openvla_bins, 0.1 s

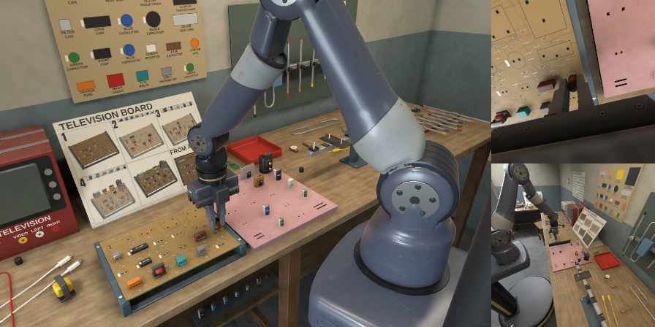R -70 141 826, 4 88 47, 82 -30 49, 14. Base. Camera 564, -4 -88 -47

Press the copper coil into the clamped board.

128 128 128 128 128 128 0 128 128 128
